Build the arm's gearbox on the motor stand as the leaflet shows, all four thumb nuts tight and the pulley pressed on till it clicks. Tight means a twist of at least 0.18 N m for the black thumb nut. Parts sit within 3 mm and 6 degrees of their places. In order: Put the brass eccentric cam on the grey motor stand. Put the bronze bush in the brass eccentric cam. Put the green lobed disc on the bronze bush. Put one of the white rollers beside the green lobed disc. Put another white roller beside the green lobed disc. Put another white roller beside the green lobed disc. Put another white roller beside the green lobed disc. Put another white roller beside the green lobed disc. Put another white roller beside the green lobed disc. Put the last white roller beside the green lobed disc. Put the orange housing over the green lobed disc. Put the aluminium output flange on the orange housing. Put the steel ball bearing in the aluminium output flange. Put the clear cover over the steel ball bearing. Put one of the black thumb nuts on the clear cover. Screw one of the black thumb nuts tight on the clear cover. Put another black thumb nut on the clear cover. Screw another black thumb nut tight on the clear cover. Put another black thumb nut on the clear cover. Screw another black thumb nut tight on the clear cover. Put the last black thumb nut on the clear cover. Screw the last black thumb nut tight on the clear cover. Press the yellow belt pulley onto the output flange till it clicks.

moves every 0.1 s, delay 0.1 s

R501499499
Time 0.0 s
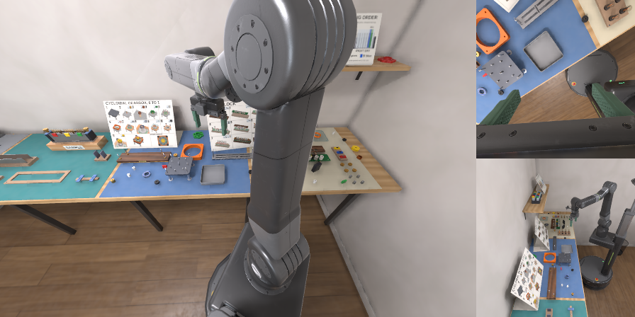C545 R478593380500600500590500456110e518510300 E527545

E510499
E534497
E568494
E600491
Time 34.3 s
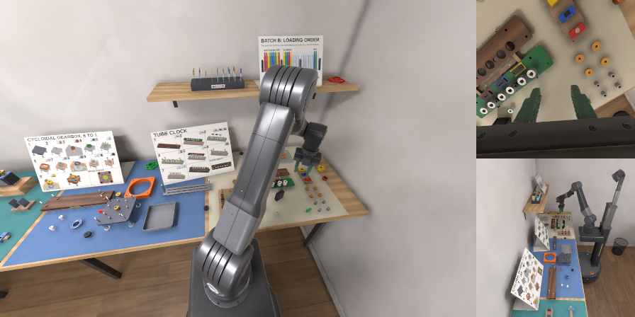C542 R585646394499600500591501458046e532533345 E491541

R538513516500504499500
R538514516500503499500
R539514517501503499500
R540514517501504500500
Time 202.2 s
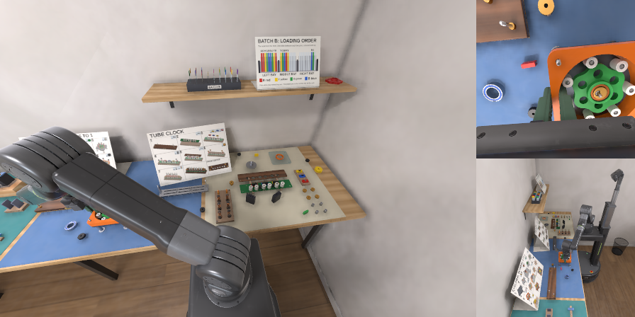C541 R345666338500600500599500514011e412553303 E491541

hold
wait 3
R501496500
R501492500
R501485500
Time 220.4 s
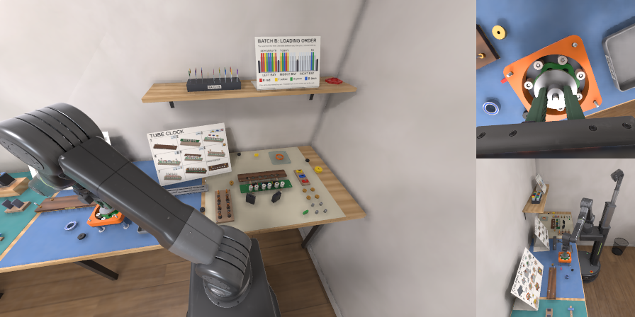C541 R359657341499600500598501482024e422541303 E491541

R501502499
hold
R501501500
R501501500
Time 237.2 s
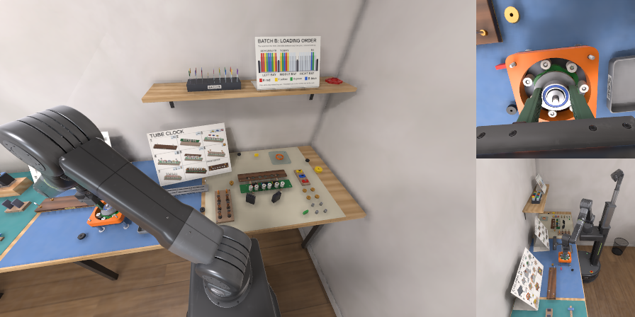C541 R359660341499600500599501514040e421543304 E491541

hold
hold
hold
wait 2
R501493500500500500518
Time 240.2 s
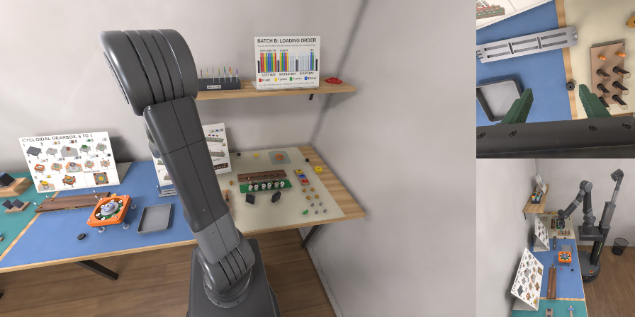C541 R453644366498600500600502507070e475516309 E491541

R545500510501501499500
R545500511501502500500
R545500512
R545500512500501499500
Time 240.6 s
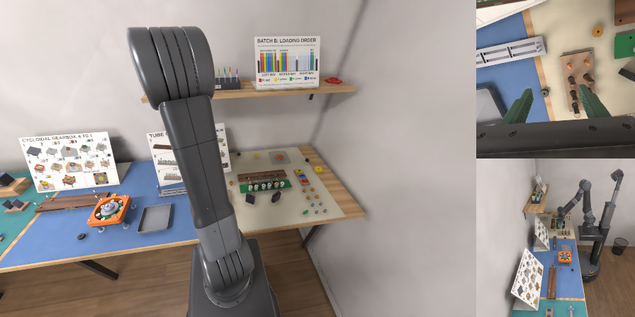C541 R470645370498600500600502505070e480515310 E491541

R545499512
R545499512500501499500
R545500512
R545500511500501499500
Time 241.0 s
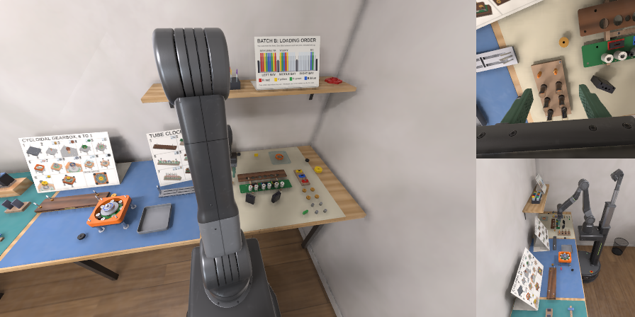C541 R490645375499600500600501503070e487516314 E491541

R545500511500501499500
R546500512
R545500513501501499500
R543501515500502499500
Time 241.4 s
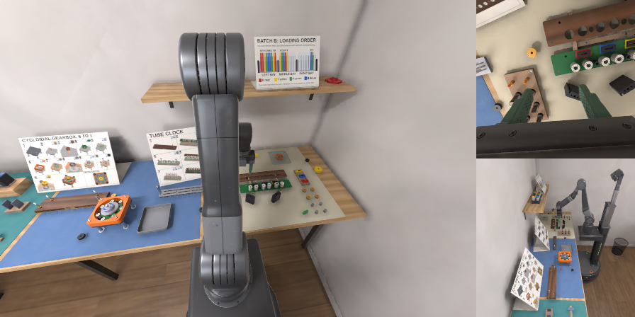C541 R512645381499600500600501502070e496518321 E491541

R541502520
R538505526500501500500
R535507529
R531510533501501499500
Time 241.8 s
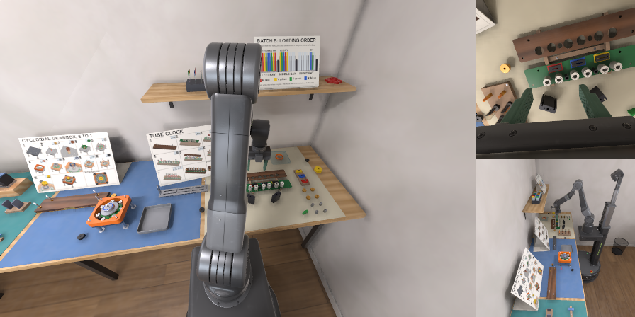C541 R530647391498600500600502500070e504524332 E491541

R527511536501502499500
R525510536
R525509535
R525509535500501499500
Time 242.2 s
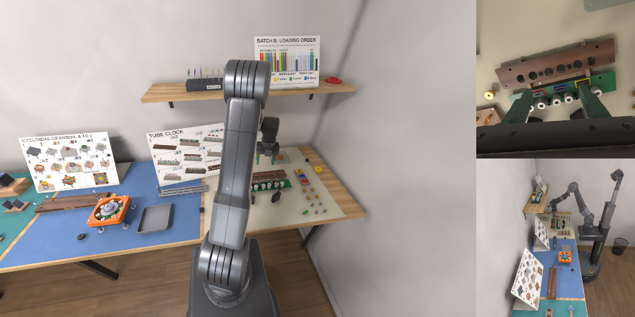C541 R542651407499600500600501498070e511534345 E491541

R524509535
R524509536501501500500
R525509537501502500500
R526509537
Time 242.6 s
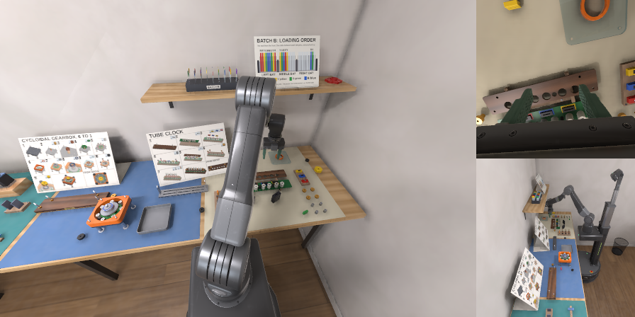C541 R553656423499600500600501496070e517546357 E491541

R525509537
R524509536501501500500
R523509534
R521509529501501499500
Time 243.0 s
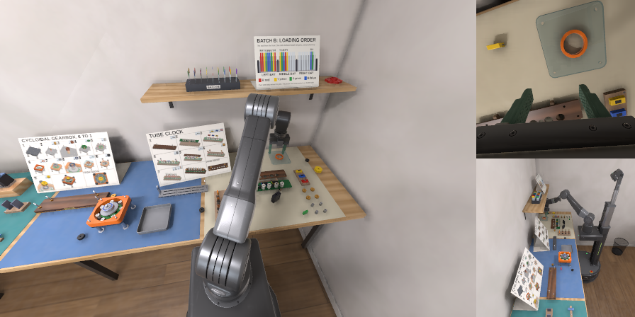C541 R563659438499600500600501495070e522559365 E491541

R517507524500501499500
R513505518
R509503512
R504501505
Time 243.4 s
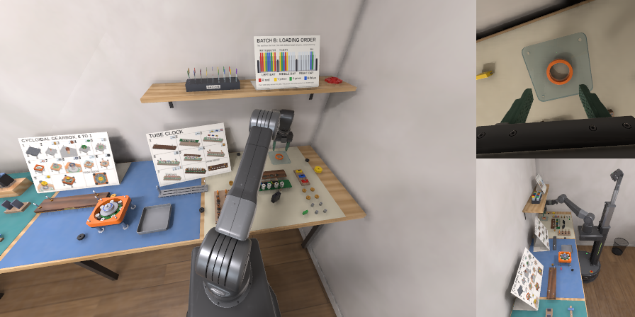C541 R571663450499600499600501493070e527576373 E491541

R500499501501500500500
hold
hold
hold
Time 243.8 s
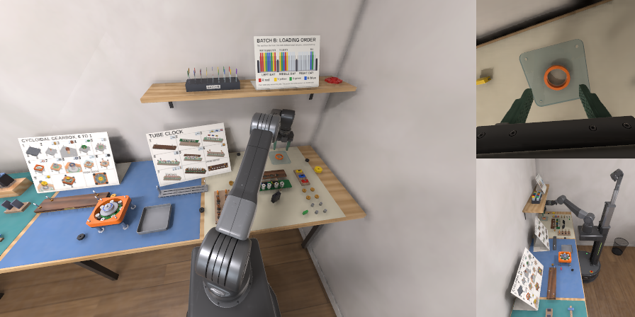C541 R572664451499600500600501493070e527577374 E491541

hold
hold
R498498498
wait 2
R499499499
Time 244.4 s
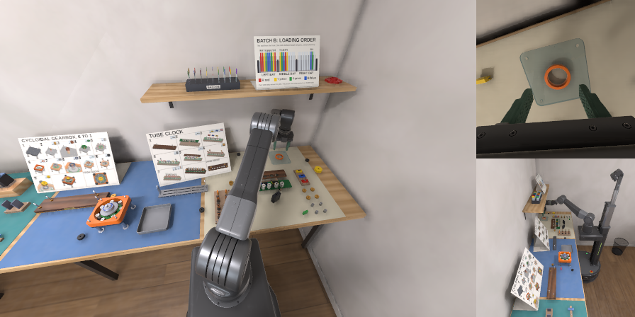C541 R572664450499600500600501493070e527576373 E491541

hold
R499501499
R500503500
R500508500
R500513499
R501517499
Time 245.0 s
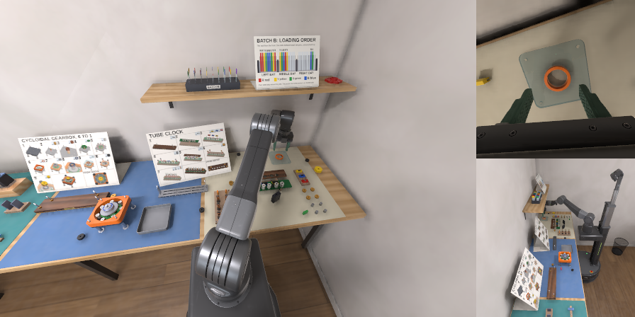C541 R572666451499600500600501493070e527579374 E491541

R501519500
R501519501
R500518500
R500515499
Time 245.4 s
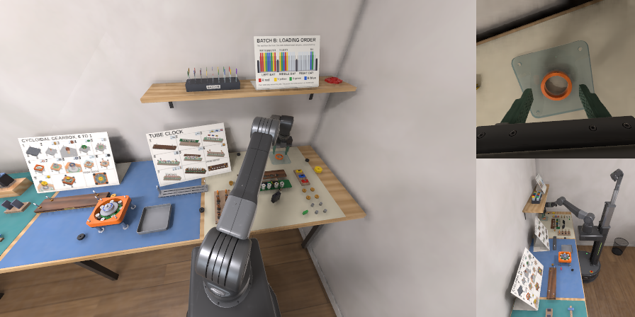C541 R572675451499600500600501493070e528584376 E491541

R499511498
R499506499
R499501499
hold
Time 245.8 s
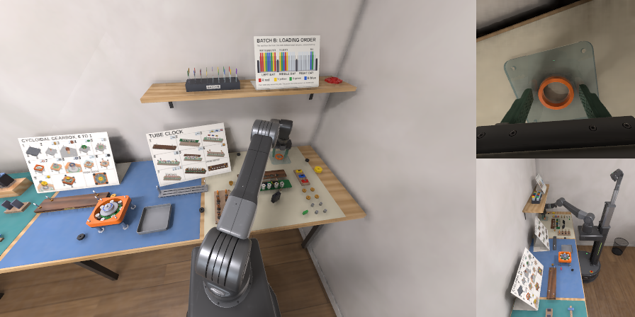C541 R573680451499600500600501493070e529586377 E491541

R499499499
hold
R499499499500500500460
R499498499500500500460
R499499499500500500460
hold
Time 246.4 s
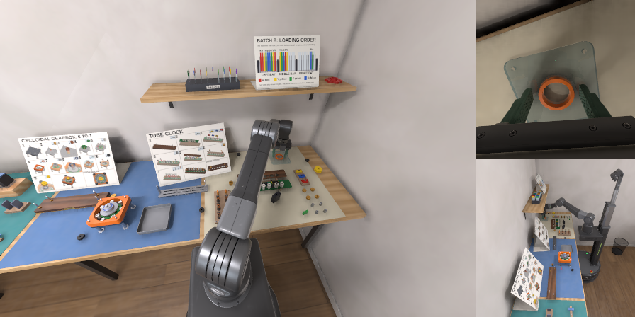C541 R572680451499600500600501493053e529586377 E491541

R499499499500500500460
R500499499500500500490
R500499499500500500490
R499499499500500500490
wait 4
R499492498
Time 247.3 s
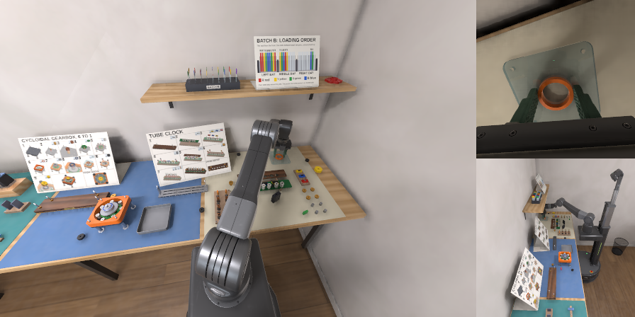C541 R572680451499600500600501493053e528586377 E491541

R499485497
R499476496
R498470495
R495462493
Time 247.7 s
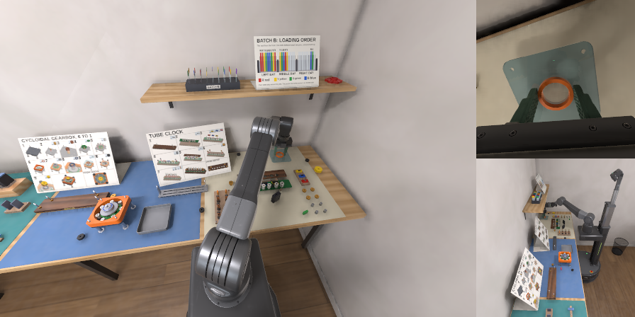C541 R572671450499600500600501493053e528580375 E491541

R492459489
R487462480
R483469471
R479478465
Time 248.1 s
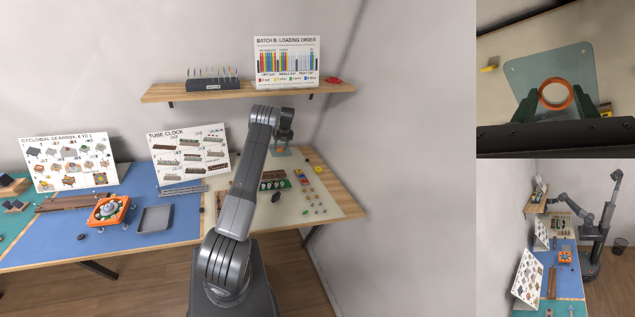C541 R567655442499600500600501493053e524562367 E491541

R477486462500500500500
R476490460
R476491459
R475491459
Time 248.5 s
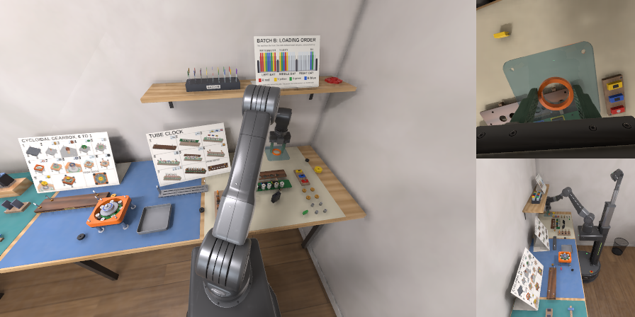C541 R557651425499600501600501493053e518544355 E491541

R475491460
R475492459
R475493459
R475492460500499500500
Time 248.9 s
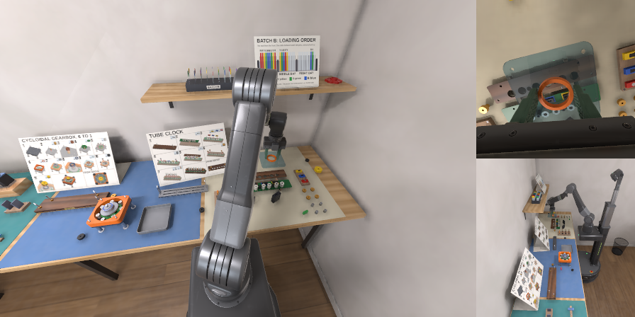C541 R546648408499600501600501493053e511532343 E491541

R475491461
R475492461
R474493461
R471493464
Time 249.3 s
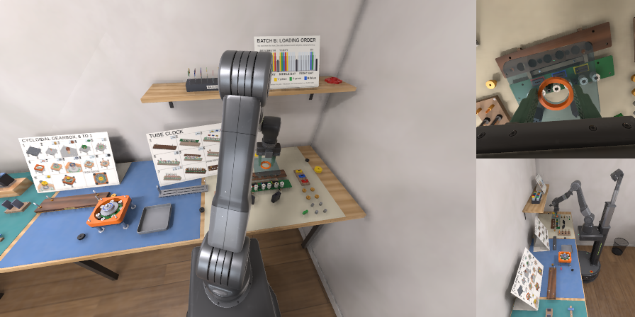C541 R536645391500600501600500494053e505523330 E491541

R466494469
R461496475
R457497481499499500500
R456497485
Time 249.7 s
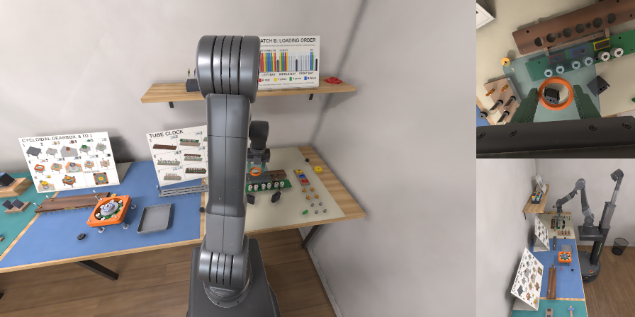C541 R519643380500600500600500495053e497517319 E491541

R456497487
R456498489
R455500490
R455501490
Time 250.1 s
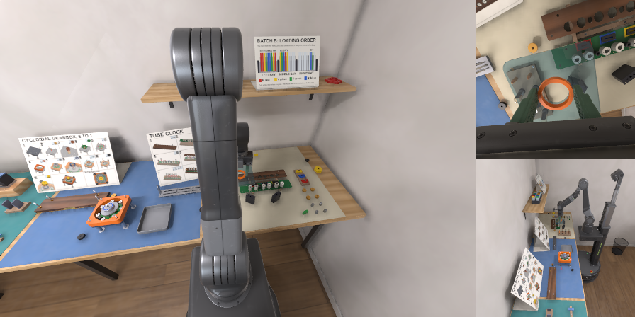C541 R500643375500600500600500495053e490515313 E491541

R455500490500499501500
R455499490
R455499489
R455499489
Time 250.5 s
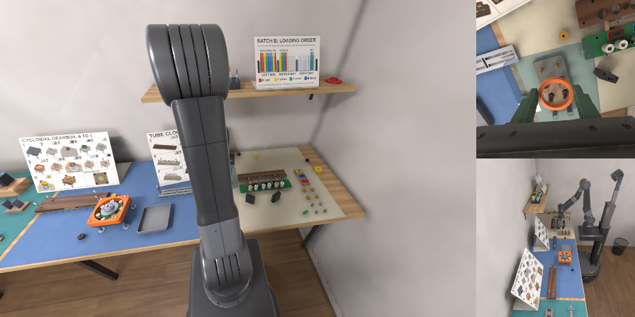C541 R480643370500600500600500496053e484514309 E491541

R455499490
R455499490
R454499490
R455498489500499501500
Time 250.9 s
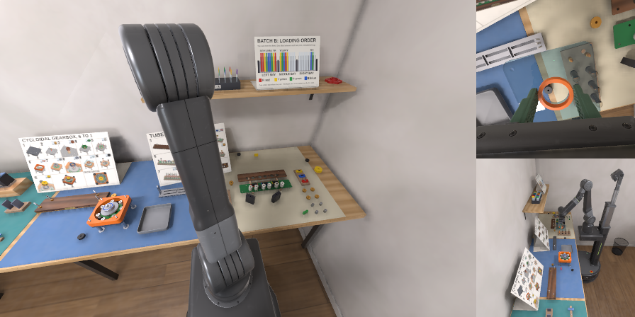C541 R460643366500600500600500496053e478515307 E491541

R456498488
R457499489
R456499490
R455499491
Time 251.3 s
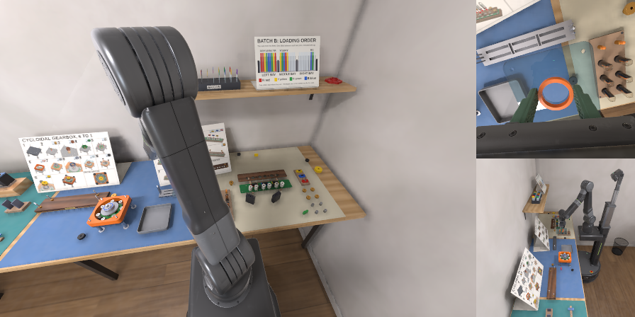C541 R441643361500600500600500497053e471516305 E491541

R454499490
R454499490
R455498490500499501500
R456499490
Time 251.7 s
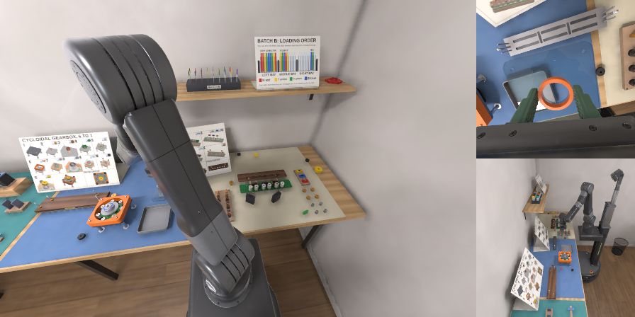C541 R421642356500600500600500497053e462518305 E491541

R456500489
R456500489
R456500489
R456500489
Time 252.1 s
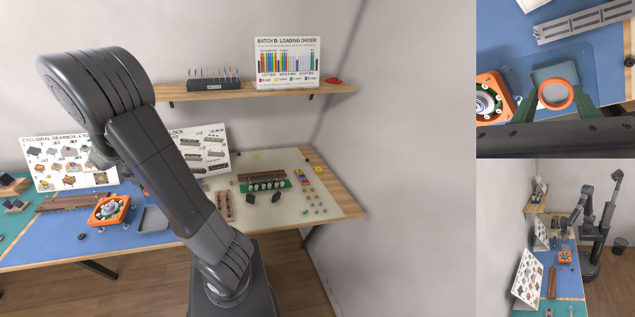C541 R402643351500600500600500497053e452522304 E491541

R455500489500499500500
R455498488
R456498487
R457498488
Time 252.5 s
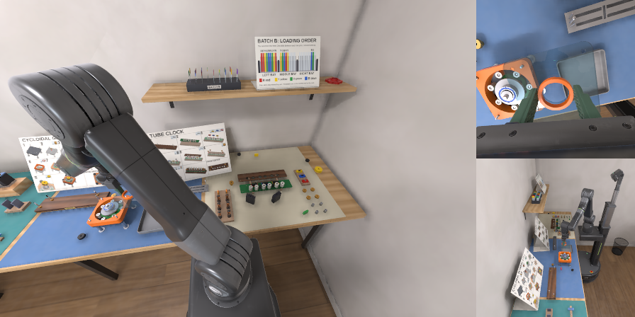C541 R381643346500600500600500498053e441527303 E491541

R457499489
R458503489
R461507490
R473515493
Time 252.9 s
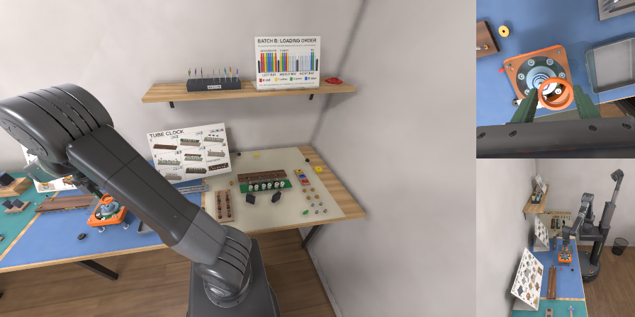C541 R363644341500600500600500498053e429535302 E491541

R486522496
R495521498
R499515499
R501508499
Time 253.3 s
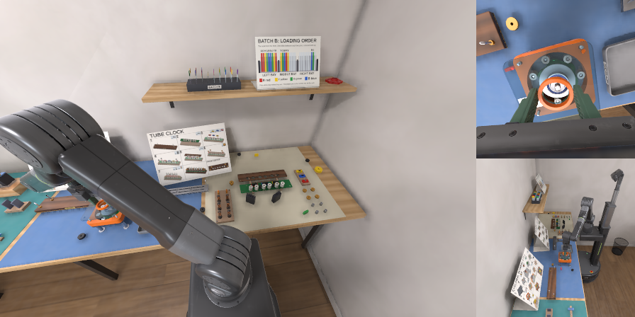C541 R359657348500600500600500497053e424544310 E491541

hold
hold
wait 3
R503499501
hold
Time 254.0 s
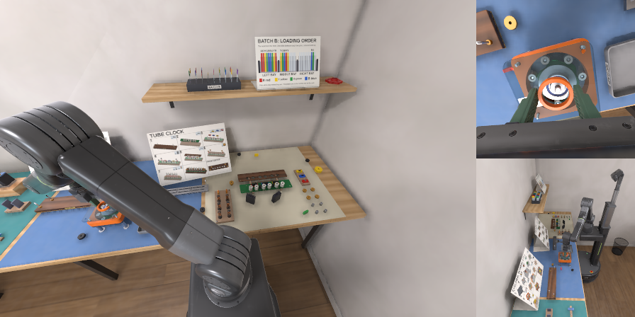C541 R359654340500600500600500498053e423540303 E491541

hold
hold
R502499500
hold
R502499501
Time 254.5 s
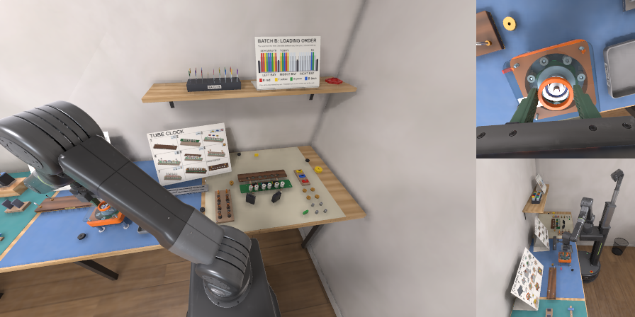C541 R359654341500600500600500498053e424540303 E491541

R502499501500499500500
R502500501
hold
hold
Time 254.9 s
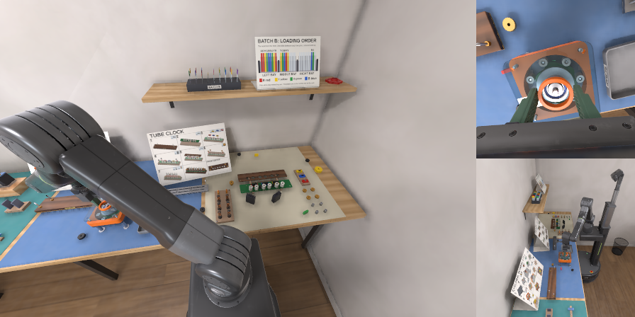C541 R360654341500600500600500499053e424540303 E491541

R501498500
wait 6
R501499500
R501500500
hold
R501500500
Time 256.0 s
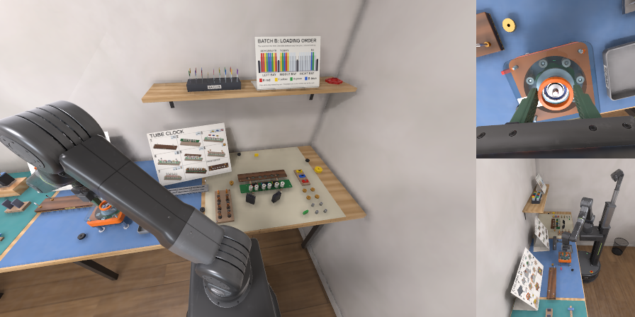C541 R360655341500600500600500499053e424540303 E491541

R501501500
hold
R501501499
hold
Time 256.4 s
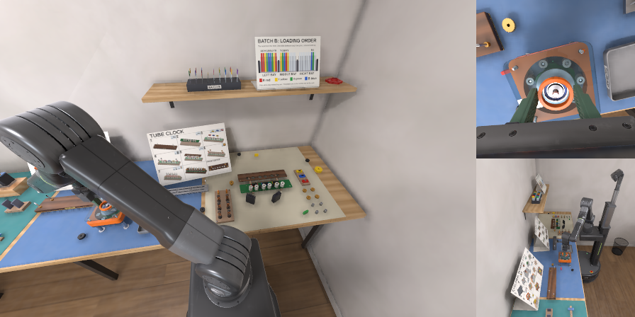C541 R359655341500600500600500499053e423540303 E491541

R501502500
R501502500
R501502500
R501502500
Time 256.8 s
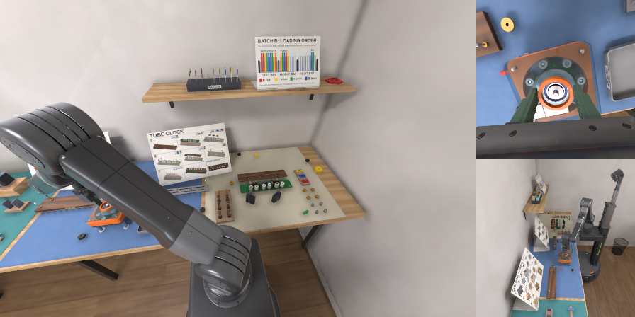C541 R359656341500600500600500499053e423541304 E491541

R502503500
R502504500
R501503500500500500500
R501502500
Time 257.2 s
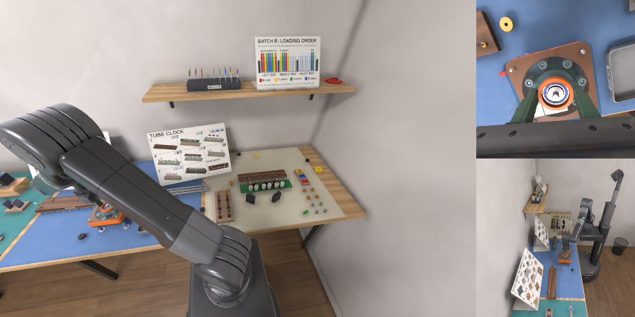C541 R359658342500600500600500498053e422542304 E491541

R501501501
R501502501
R501502501
hold
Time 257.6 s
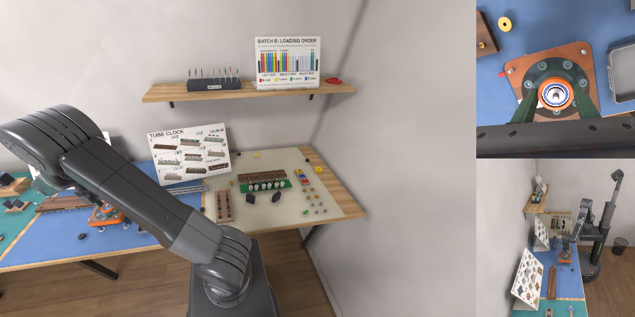C541 R359659342499600500600501498053e422542304 E491541

hold
R501499500500500500500
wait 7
R501499500500500500514
R501499500500500500511
hold
hold
hold
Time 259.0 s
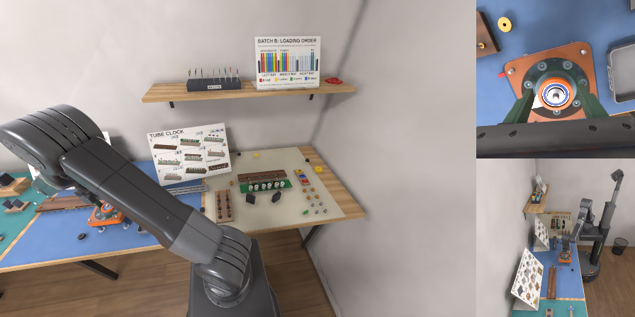C541 R359658342500600500600500498067e422542304 E491541

hold
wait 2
R501498500
R501495500500499500500
R501490500
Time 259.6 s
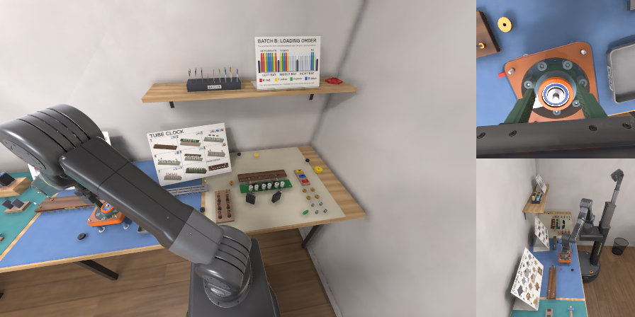C541 R359658342500600500600500498064e422542304 E491541

R502487499
R502489499
R501492500
R500495500
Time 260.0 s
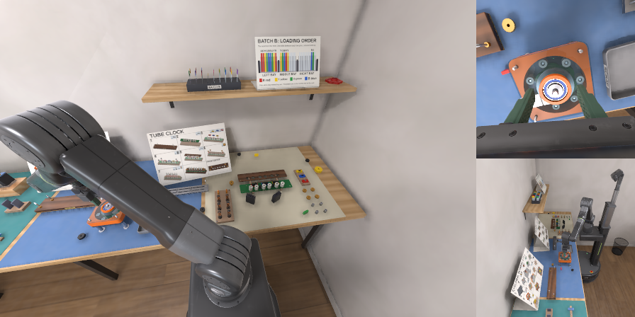C541 R360654341500600500600500499064e424540303 E491541

hold
hold
R499494498501502500476
R497489495501505500500
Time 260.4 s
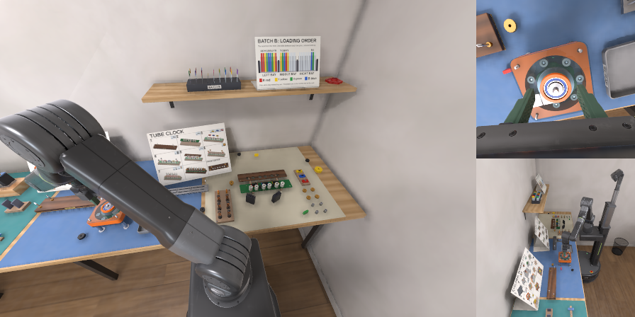C541 R359653342500600500600500499064e424540303 E491541

R494488492500508501500
R491490490500510501500
R487493487500513500500
R484496483500515500500
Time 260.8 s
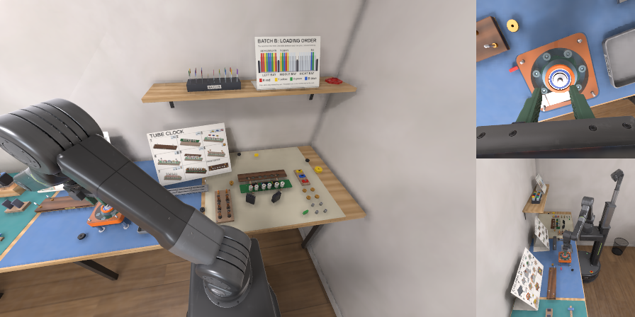C541 R356648338499600501599501485040e424539300 E491541

R483499483500516500500
R483500483500516500500
R482500483500516500500
R482500482500516500500
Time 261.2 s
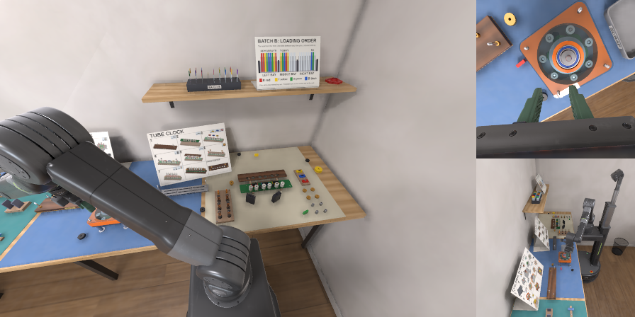C541 R348648331500600501592501461040e420542297 E491541

R483500483500516501500
R483500483500516501500
R483502483500516500500
R484506484500515500500
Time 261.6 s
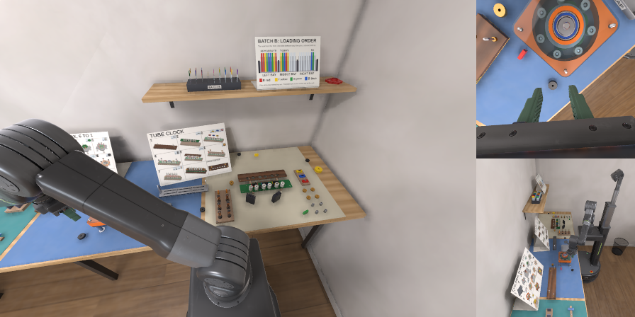C541 R340648323500600501580501440040e415546293 E491541

R486517487500514500500
R489527491500513501500
R494530495500510501500
R498527498500506500500
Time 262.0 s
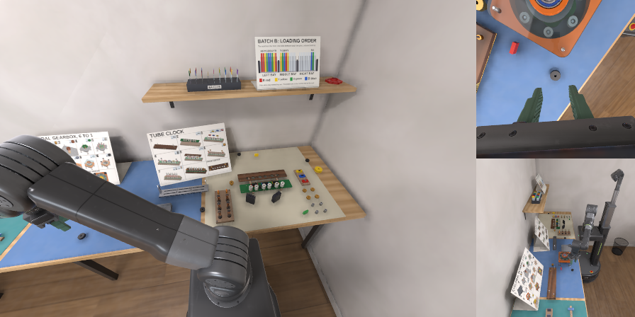C541 R334657318500600501566501425040e409553291 E491541

R501521499500503500500
R502515499500502501500
R501507500
hold
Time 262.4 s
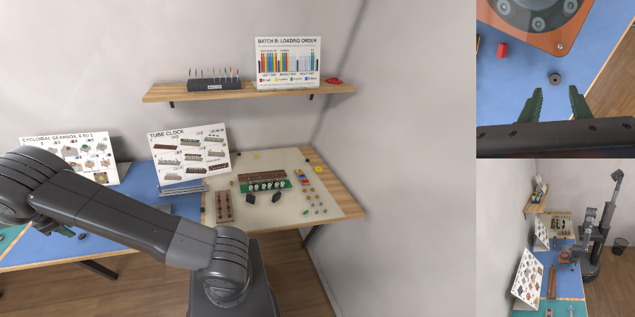C541 R334670326500600501561501421040e407560299 E491541

R501500500
hold
hold
R501502500
R501505500
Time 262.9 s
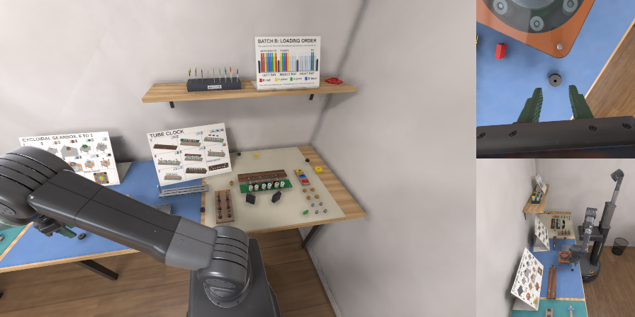C541 R334671326500600501561501421040e407560299 E491541

R502510501
R502513501
R502516500
R501518500
